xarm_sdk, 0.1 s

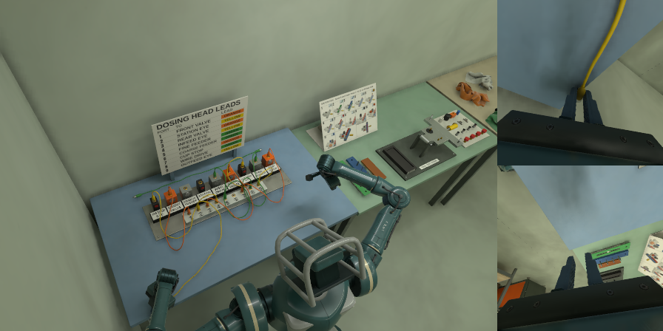R 441 -351 208, 1 -41 -91, 100 0 1, 20. L 232 518 15, -19 37 -91, -88 -48 -1, 13. Base. Camera -248 413 1451, 57 -28 -77, -36 -93 7
right.set_servo_cartesian([440.5, -350.7, 207.7, 179.3, 24.3, 89.9])
right.set_gripper_position(153)
left.set_servo_cartesian([232.3, 517.8, 15.0, -179.1, 24.4, -60.7])
left.set_gripper_position(104)
base.move(0.0, 0.0, 0.0)

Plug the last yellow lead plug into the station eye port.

right.set_servo_cartesian([440.5, -350.5, 207.8, 179.3, 24.3, 89.9])
left.set_servo_cartesian([239.3, 517.0, 24.8, -179.4, 24.3, -60.8])
left.set_gripper_position(82)
base.move(0.1, 0.1, 0.0)
